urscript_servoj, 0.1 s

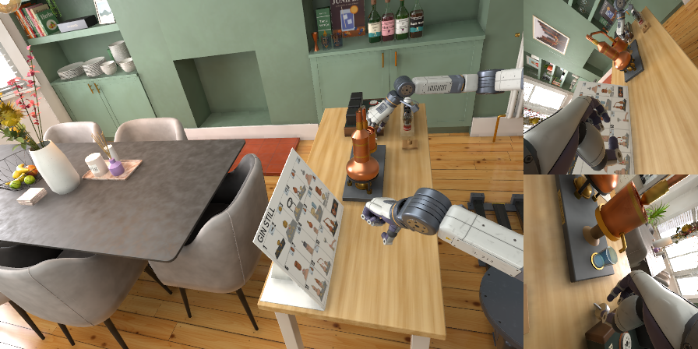R joints 39 58 -34 87 65 -57 -31, 630 -420 53, 21 -26 -94, 78 63 0, 9, tips 15 30 125, 15 64 125, 6 44 74, -10 40 66, -21 39 60. L joints 73 71 -62 97 106 -58 -51, 583 325 211, 35 0 -94, -39 91 -15, 16, tips 17 -25 106, 17 -68 107, 6 -43 74, -10 -40 66, -21 -39 60. Torso joints 563. Base. Camera 542 976 899, 36 -74 -58, -93 -29 -21
servoj([0.6865, 1.0078, -0.5884, 1.5109, 1.1346, -0.9935, -0.5435]) # right
rq_move(231) # right
set_thumb([0.015, 0.030, 0.125]) # right
set_index([0.015, 0.064, 0.125]) # right
set_middle([0.006, 0.044, 0.074]) # right
set_ring([-0.010, 0.040, 0.066]) # right
set_little([-0.021, 0.039, 0.060]) # right
servoj([1.2697, 1.2340, -1.0734, 1.6973, 1.8466, -1.0133, -0.8899]) # left
rq_move(213) # left
set_thumb([0.017, -0.025, 0.106]) # left
set_index([0.017, -0.068, 0.107]) # left
set_middle([0.006, -0.043, 0.074]) # left
set_ring([-0.010, -0.040, 0.066]) # left
set_little([-0.021, -0.039, 0.060]) # left
set_torso([0.563])
set_base([0.000, 0.000, 0.0000])

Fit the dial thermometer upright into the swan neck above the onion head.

servoj([0.6832, 1.0105, -0.5886, 1.5192, 1.1240, -0.9914, -0.5303]) # right
set_middle([0.006, 0.043, 0.074]) # right
set_little([-0.021, 0.040, 0.060]) # right
rq_move(212) # left
set_little([-0.021, -0.039, 0.059]) # left
set_base([0.000, 0.000, -0.0003])
